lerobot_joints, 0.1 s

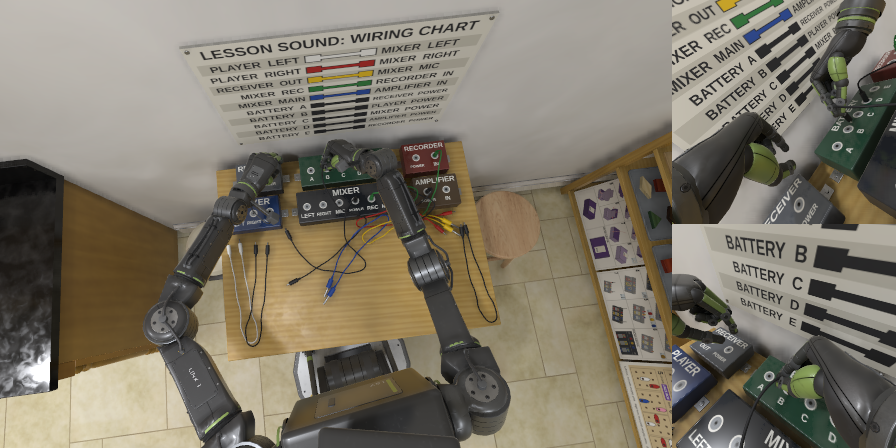R joints 51 7 -17 56 44 -64 12, 677 -77 934, -6 54 -84, 99 11 0, 0, tips 13 43 125, 16 52 126, 6 44 66, -10 42 58, -22 41 53. L joints 79 25 -98 61 108 -9 -22, 701 54 959, 36 -31 -88, -67 57 -48, 6, tips 15 -32 124, 15 -62 126, 6 -43 74, -10 -40 66, -22 -39 60. Torso joints 464. Base. Camera 283 -8 1965, 21 -5 -98, -26 -96 0
{"right_j1.pos": 51.1, "right_j2.pos": 6.8, "right_j3.pos": -16.8, "right_j4.pos": 55.6, "right_j5.pos": 43.9, "right_j6.pos": -63.5, "right_j7.pos": 11.7, "right_grip.pos": 0, "right_thumb_x.pos": 13.3, "right_thumb_y.pos": 43.1, "right_thumb_z.pos": 124.9, "right_index_x.pos": 16.4, "right_index_y.pos": 52.2, "right_index_z.pos": 125.8, "right_middle_x.pos": 6.4, "right_middle_y.pos": 44.1, "right_middle_z.pos": 66.3, "right_ring_x.pos": -9.8, "right_ring_y.pos": 42.2, "right_ring_z.pos": 58.3, "right_little_x.pos": -21.6, "right_little_y.pos": 40.8, "right_little_z.pos": 53.5, "left_j1.pos": 79.1, "left_j2.pos": 25.4, "left_j3.pos": -97.8, "left_j4.pos": 61.2, "left_j5.pos": 108.0, "left_j6.pos": -9.4, "left_j7.pos": -22.2, "left_grip.pos": 6, "left_thumb_x.pos": 15.2, "left_thumb_y.pos": -31.8, "left_thumb_z.pos": 124.2, "left_index_x.pos": 15.3, "left_index_y.pos": -61.8, "left_index_z.pos": 125.6, "left_middle_x.pos": 6.4, "left_middle_y.pos": -43.3, "left_middle_z.pos": 74.2, "left_ring_x.pos": -9.6, "left_ring_y.pos": -40.4, "left_ring_z.pos": 66.3, "left_little_x.pos": -21.5, "left_little_y.pos": -39.3, "left_little_z.pos": 59.6, "t1.pos": 463.7, "forward.pos": 0.0, "left.pos": 0.0, "turn_left.pos": 0.0}

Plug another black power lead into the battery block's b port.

{"right_j1.pos": 52.0, "right_j2.pos": 8.3, "right_j3.pos": -20.7, "right_j4.pos": 59.3, "right_j5.pos": 42.7, "right_j6.pos": -68.4, "right_j7.pos": 7.4, "right_grip.pos": 0, "right_thumb_x.pos": 16.0, "right_thumb_y.pos": 52.4, "right_thumb_z.pos": 122.1, "right_index_x.pos": 18.5, "right_index_y.pos": 43.6, "right_index_z.pos": 122.8, "right_middle_x.pos": 6.4, "right_middle_y.pos": 44.1, "right_middle_z.pos": 66.4, "right_ring_x.pos": -9.9, "right_ring_y.pos": 42.2, "right_ring_z.pos": 58.2, "right_little_x.pos": -21.3, "right_little_y.pos": 40.8, "right_little_z.pos": 53.7, "left_j1.pos": 79.1, "left_j2.pos": 25.5, "left_j3.pos": -97.8, "left_j4.pos": 61.2, "left_j5.pos": 108.0, "left_j6.pos": -9.4, "left_j7.pos": -22.2, "left_grip.pos": 6, "left_thumb_x.pos": 14.9, "left_thumb_y.pos": -31.8, "left_thumb_z.pos": 124.3, "left_index_x.pos": 15.2, "left_index_y.pos": -62.1, "left_index_z.pos": 125.5, "left_middle_x.pos": 6.3, "left_middle_y.pos": -43.3, "left_middle_z.pos": 74.3, "left_ring_x.pos": -9.6, "left_ring_y.pos": -40.4, "left_ring_z.pos": 66.4, "left_little_x.pos": -21.6, "left_little_y.pos": -39.3, "left_little_z.pos": 58.8, "t1.pos": 463.7, "forward.pos": 0.0, "left.pos": 0.1, "turn_left.pos": 0.0}
